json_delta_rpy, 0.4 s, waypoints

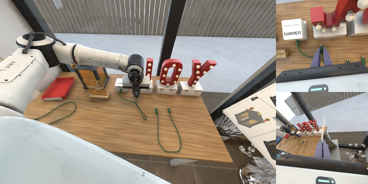R 462 -522 301, 54 68 -50, 47 -73 -49, 3. L 485 173 48, 23 9 -97, 35 -94 -1, 12. Base. Head 21 48. Camera 144 29 488, 62 24 -74, 37 -93 0

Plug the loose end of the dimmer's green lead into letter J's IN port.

{"right": {"position": {"x": -0.4, "y": 0.2, "z": 0.8}, "rotation": {"roll": 0.3, "pitch": 0.2, "yaw": 0.3}, "grip": 0.00}, "left": {"position": {"x": 13.9, "y": 2.5, "z": -11.5}, "rotation": {"roll": -0.2, "pitch": -0.5, "yaw": -3.4}, "grip": 0.00}, "base": {"forward": -0.6, "left": 0.0, "turn_left": 0.0}, "head": {"pan": -0.5, "tilt": 0.0}}
